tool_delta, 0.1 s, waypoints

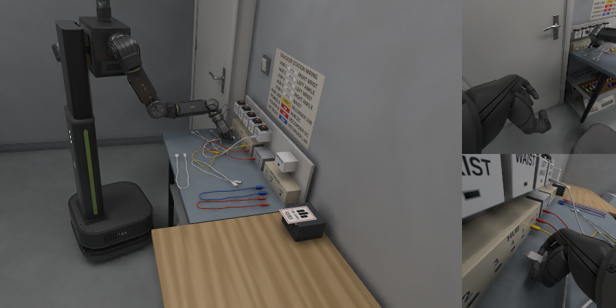R 85 825 1608, 46 88 14, 30 0 -95, 5, tips 16 26 91, 15 50 92, 6 38 53, -8 36 47, -18 35 43. L -551 663 2072, 16 85 -50, -95 0 -31, 15, tips 14 -20 90, 14 -58 91, 6 -37 62, -8 -34 56, -18 -33 50. Base. Camera 843, 5 49 87, 100 -10 0

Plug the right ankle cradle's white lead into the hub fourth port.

R513501512501500500495t500520487i504481488m500500500r500500500l500501500 L500501500500500500501t500501501i500499500m500500499r500500500l500500500 B500500500
